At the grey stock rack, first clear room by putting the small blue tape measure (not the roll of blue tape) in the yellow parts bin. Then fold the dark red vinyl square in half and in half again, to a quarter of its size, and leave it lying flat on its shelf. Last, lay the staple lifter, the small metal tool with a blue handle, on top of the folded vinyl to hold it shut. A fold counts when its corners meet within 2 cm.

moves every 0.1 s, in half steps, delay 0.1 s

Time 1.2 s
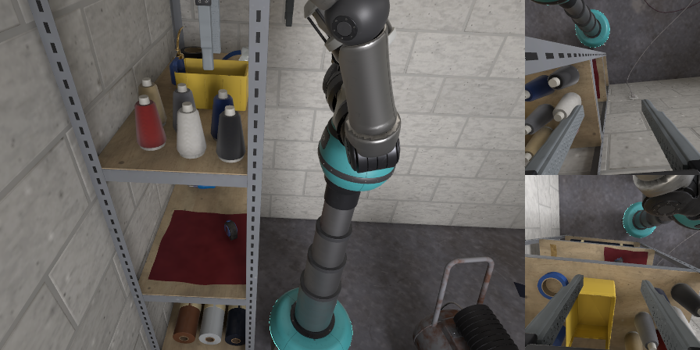C537 R521554511500600499497499400080e577528526 L478547398500600500497500400080e534521379

hold
R503522497497508497500e501512517
R506556494492518493500e499532542
R509584492489528490500e498548558
R511602491485536487500
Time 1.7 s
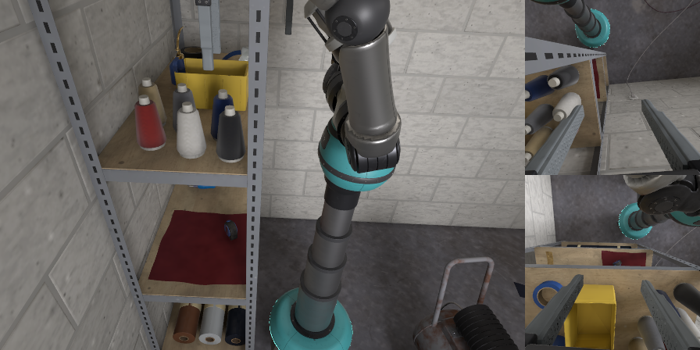C537 R522562510503600495488496401080e577531530 L478547398500600500497500400080e534521379

R516612490485542482500
R520616492486546479500e516546537
R521618499488550477500e516540528
R523620505492552474500e516534522
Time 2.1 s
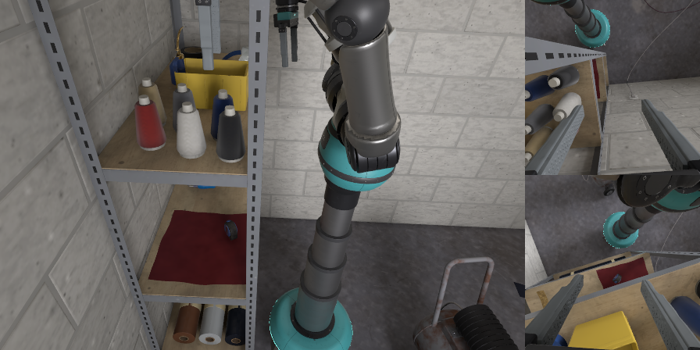C537 R525587508513597482456490411080e579542540 L478547398500600500497500400080e534521379

R527618515497556472500e513524513
R532614523500560466500e510510503
R537606535507562466500e504496495
R542600547514562464500e494486494
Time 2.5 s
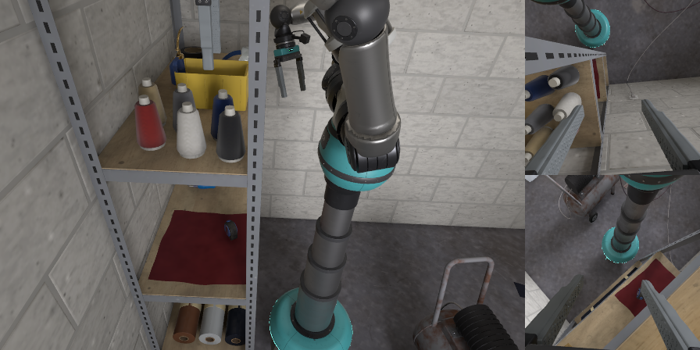C537 R531612512526592471421503438080e581548544 L478547398500600500497500400080e534521379

R548590560520560464500e486482491
R553582570526556466500e482482492
R558582567528546473500e480488496
R558592556527534481500e477498505
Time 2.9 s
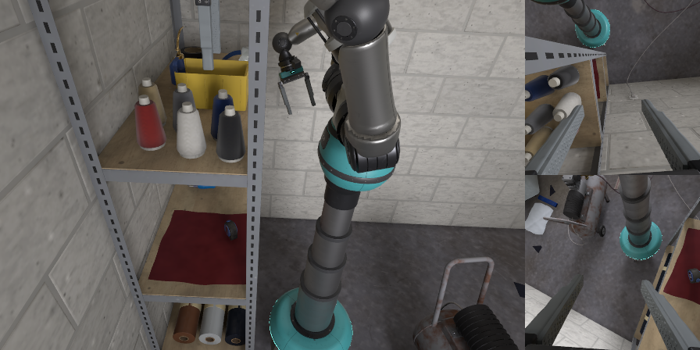C537 R541632525536588471407532480080e579545542 L478547398500600500497500400080e534521379

R553602538520522490500e474514517
R545610517514510496500
R534616498510502501500
R525618487507496504500
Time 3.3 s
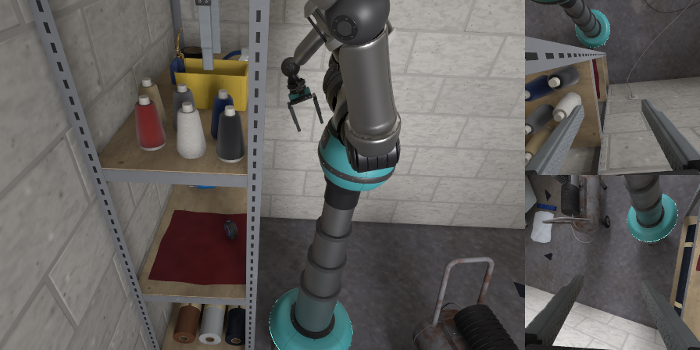C537 R552656531539589477408540498080e573548546 L478547398500600500497500400080e534521379

R519618479504492508500
R511618472501488509500
R502618467501486511500
R493616464500484513500
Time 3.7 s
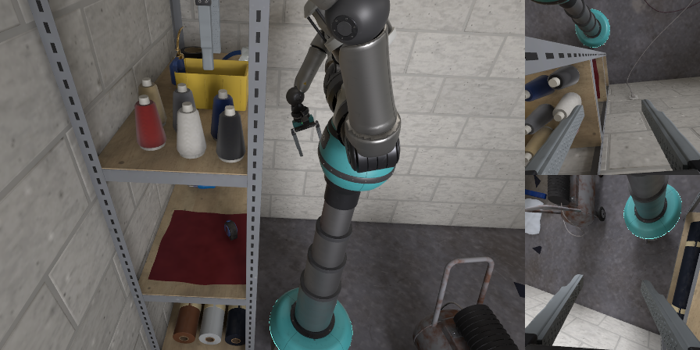C537 R555682526535591480406535494080e564565555 L478547398500600500497500400080e534521379

R481614460501482515500
R470610457503480516500
R454604454505478516500
R438596453505476518500
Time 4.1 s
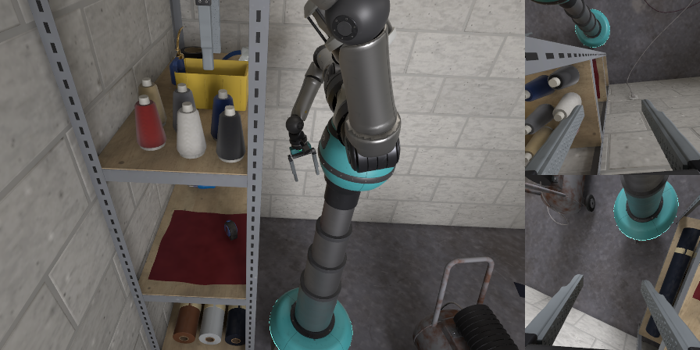C537 R551707516528595485405525481080e561593558 L478547398500600500497500400080e534521379

R421582451507476519500
R407568451508478520500
R395554454510478520500
R388544458513480519500
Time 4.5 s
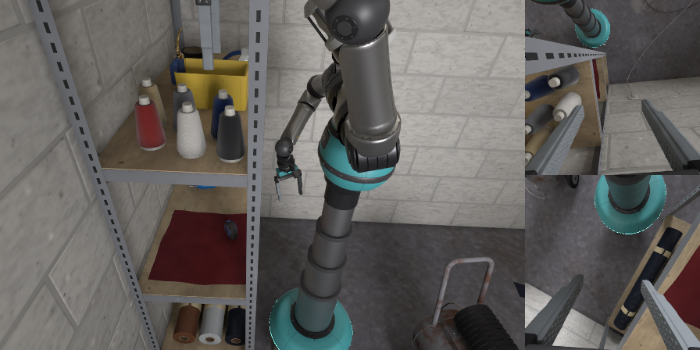C537 R532723506516599494407513467080e557618551 L478547398500600500497500400080e534521379

R384534461513482519500
R381528464513482519500
R380524468513482517500
R378522469514484515500
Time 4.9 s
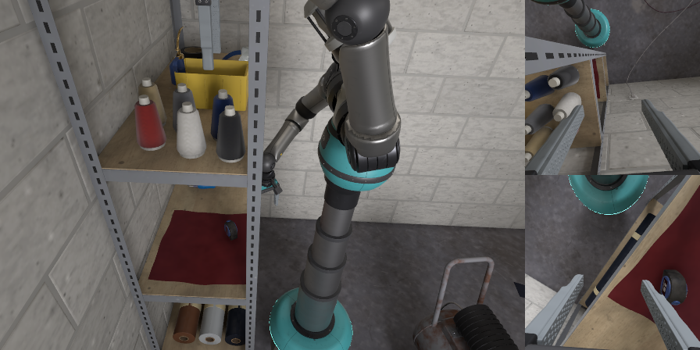C537 R507730497502600505411505455080e547635539 L478547398500600500497500400080e534521379

R383522473514486515500
R393526480514488515500
R414532487511490512500
R442536496506494506500
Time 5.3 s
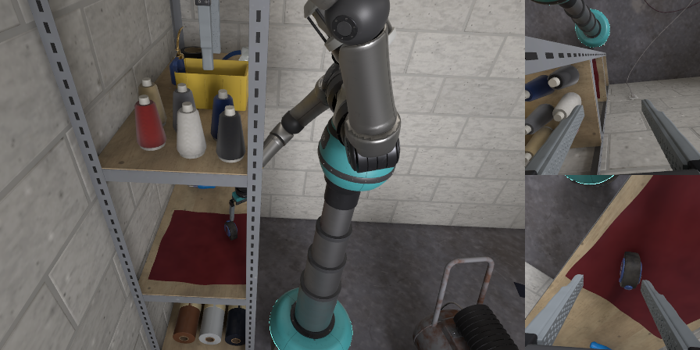C537 R482736492491598515416501446080e533642524 L478547398500600500497500400080e534521379

R470528501503498503500
R489512503
hold
R502500501
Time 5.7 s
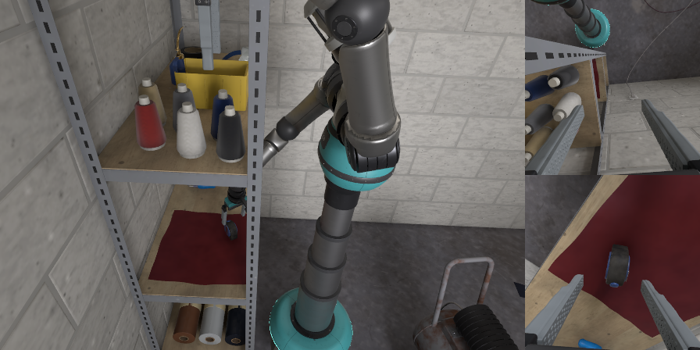C537 R477741492489598517416501445080e528645516 L478547398500600500497500400080e534521379

hold
hold
R496522501499502502500
R489542501501504503500
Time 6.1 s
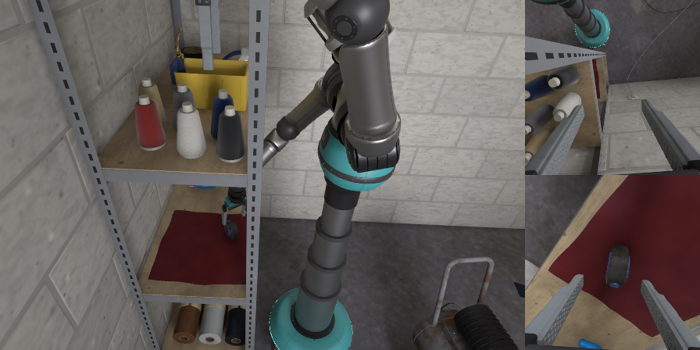C537 R477741492489598517416500445080e529645516 L478547398500600500497500400080e534521379

R487554500502506501500
R485556501501506503500
R488552505
R491542508
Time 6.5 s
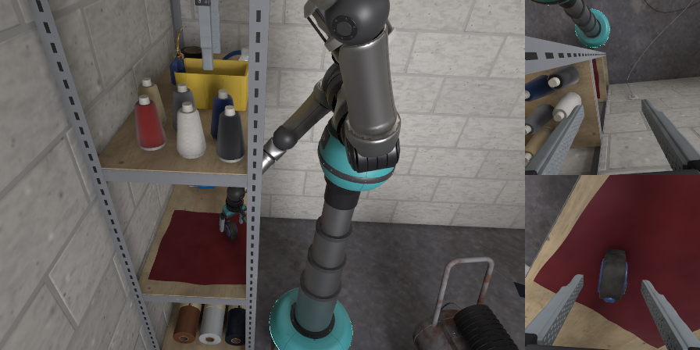C537 R474753492489598518414500449080e526648505 L478547398500600500497500400080e534521379

R495528509
R498518506
R499510504
hold
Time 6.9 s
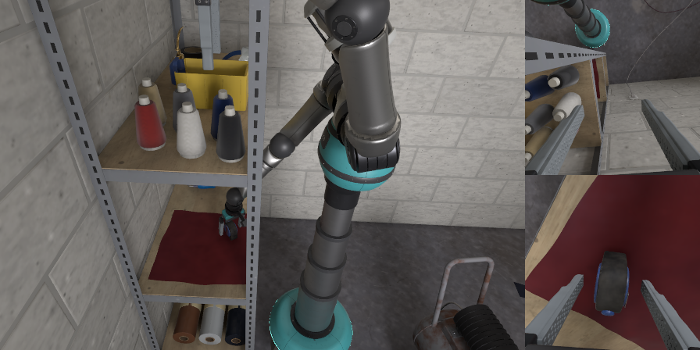C537 R473759493488598518414499449080e522648492 L478547398500600500497500400080e534521379

hold
R500500500500500500460
R502500501500500500460
R500500500500502500460
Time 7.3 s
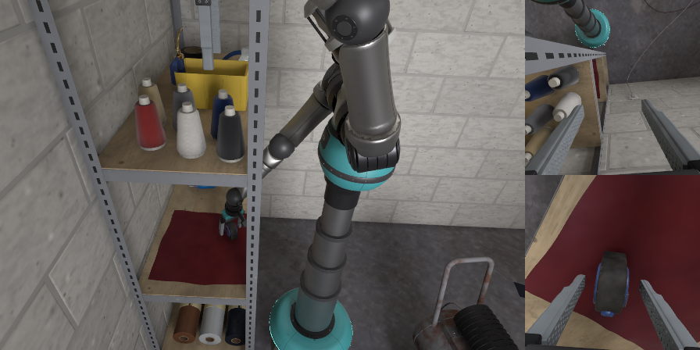C537 R473759493488598518414499449070e522648490 L478547398500600500497500400080e534521379

R499500502500500500460
R498498499500500500460
R502500501502500501460
R502500501500500500461
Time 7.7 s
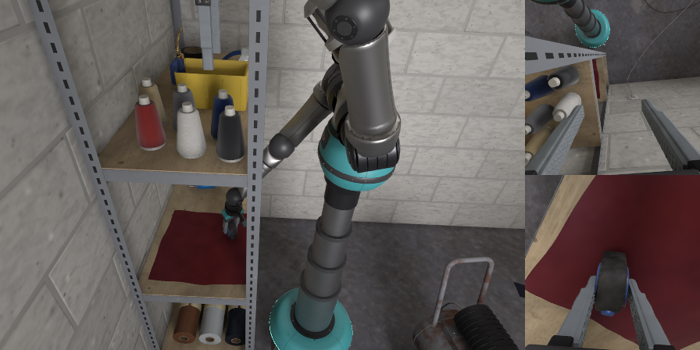C537 R473759493488598518414499449034e522648491 L478547398500600500497500400080e534521379

hold
hold
hold
R503492499
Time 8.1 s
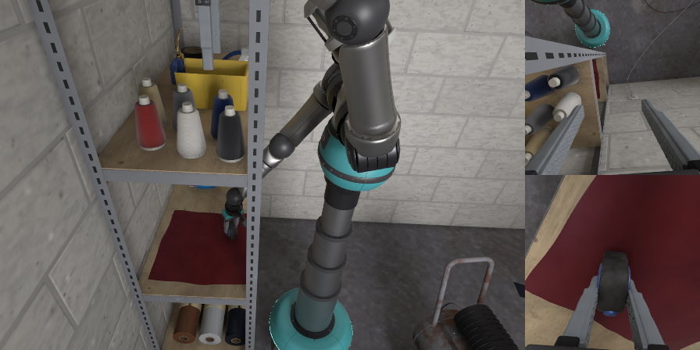C537 R473759493488598518414499449032e522648492 L478547398500600500497500400080e534521379

R507482498
R514474502
R525468502
R541462505499496497500
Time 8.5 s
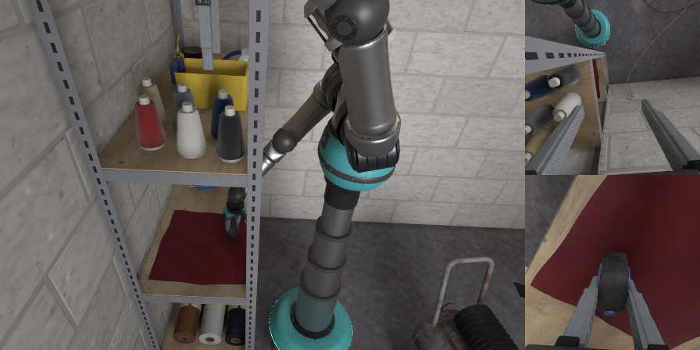C537 R475755493488598518414499449032e525648501 L478547398500600500497500400080e534521379

R561462507497492497500
R589466512491484495500
R613470515485474493500
R624466521480466491500
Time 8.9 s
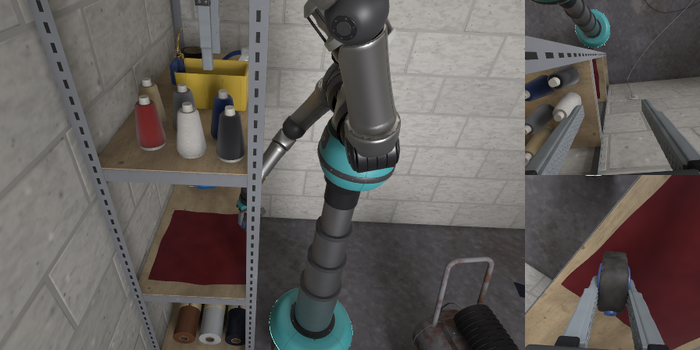C537 R491747496489598514419499442032e535646520 L478547398500600500497500400080e534521379

R621458522476464490500
R610442529476468488500
R598424534478474489500
R587410536481480488500
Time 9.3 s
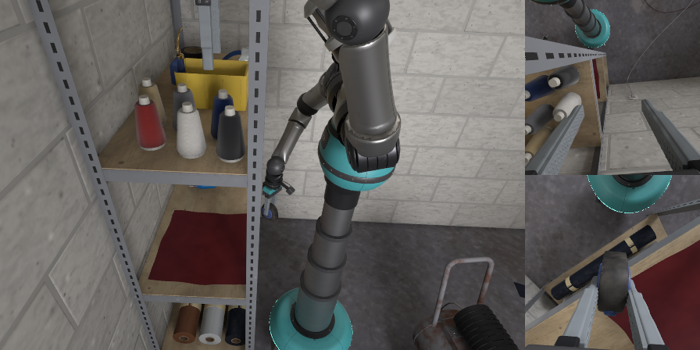C537 R516736502494600496435493424032e549632541 L478547398500600500497500400080e533521379

R576402537483486486500
R567394539485490487500
R561390539485492487500
R557388539488494486500
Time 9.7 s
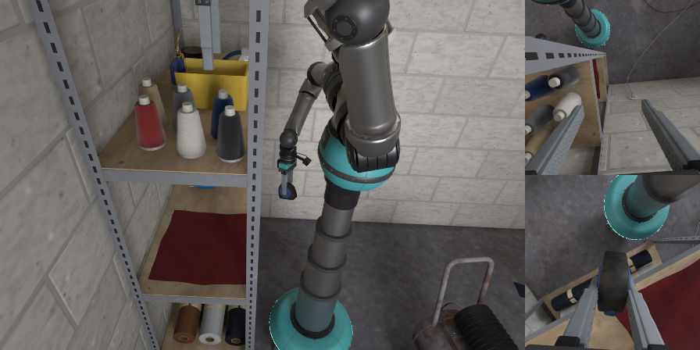C537 R533715511505599484443490419032e557608555 L478547398500600500497500400080e534521379

R554384541488496484500
R550382539489496482500
R547382538492496480500
R543380535493496477500
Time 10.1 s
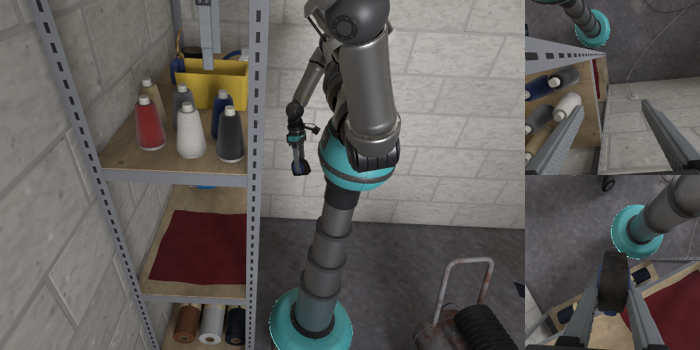C537 R545690520518596477445490417032e565580558 L478547398500600500497500400080e534521379

R538378531492496472500e536412472
R522372524495494471500e534434471
R501370515497490472500
R473376506500488481500
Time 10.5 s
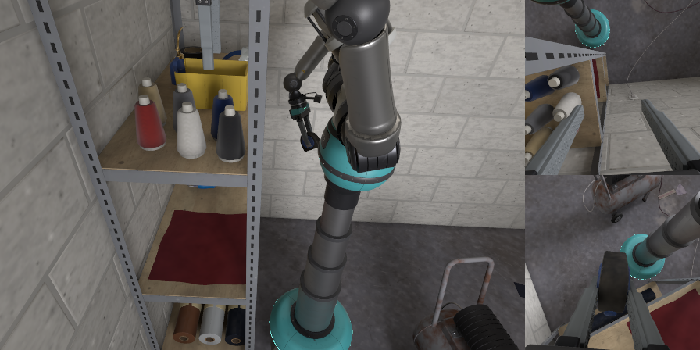C537 R551662527537589475448497415032e573560552 L478547398500600500497500400080e534521379

R446382499502486494500
R430388496504486508500
R423392496503486516500
R420394495505488523500
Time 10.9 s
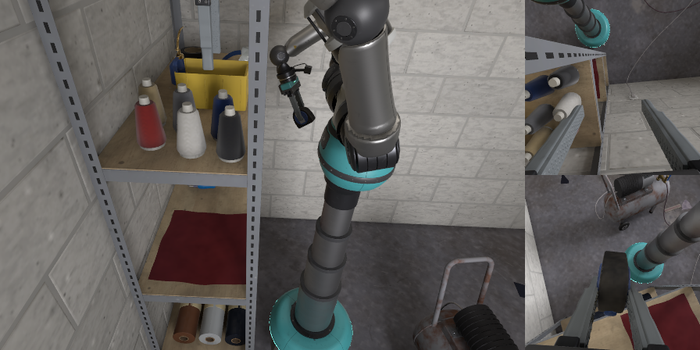C537 R540637527541589481458500409032e576554549 L478547398500600500497500400080e534521379

R417396496504488527500e499492496
R417396496505486529500e490490497
R415396498507486532500e482486496
R413396497509486532500e475478492
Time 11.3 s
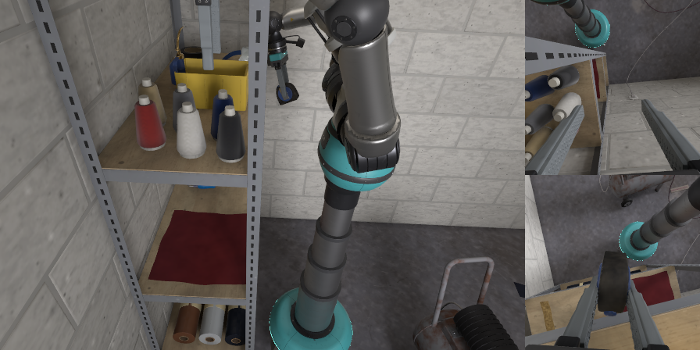C537 R523614526523597489468496405032e575552548 L478547398500600500497500400080e533521379

R411396496509486532500e469466484
R406396497508484534500e468456475
R404398498510486535500e468450469
R402402498510486533500e462450462
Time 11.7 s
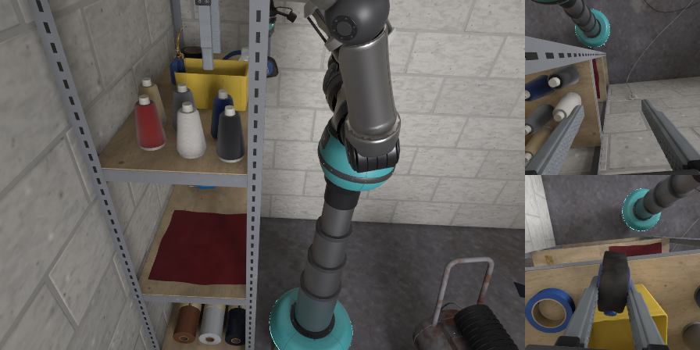C537 R503591526500600496480496402032e569545544 L478547398500600500497500400080e534521379

R398412499512486529500e449462469
R393442499509490524500e437482482
R399476501507492519500e433500493
R426516501505496512500e453512504
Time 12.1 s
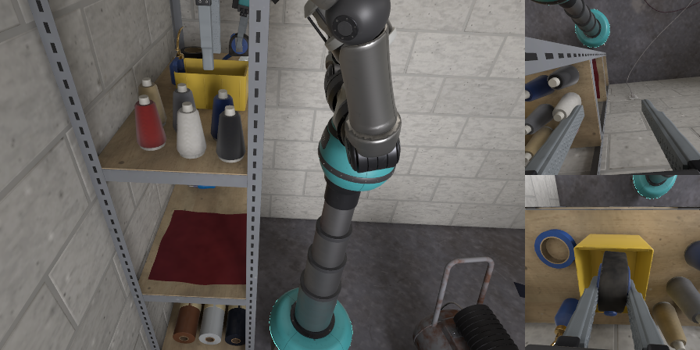C537 R481576525481598502488500401032e557537538 L478547398500600500497500400080e534521379

R458542501e476516509
R485534501e491510508
hold
hold
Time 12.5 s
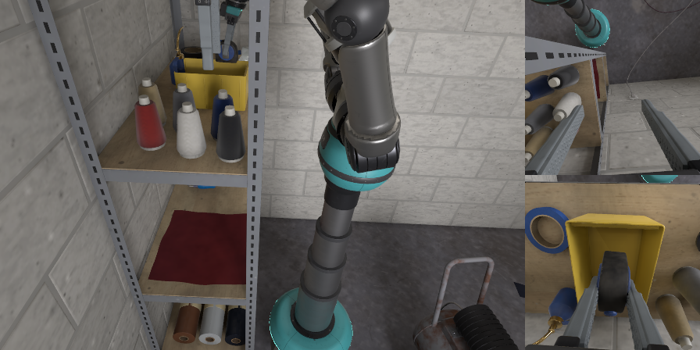C537 R473582526477597503489500401032e550539539 L478547398500600500497500400080e534521379

hold
R496520501500498500500
R489542501501496498500
R485558501499494497500
R481564500499494497500
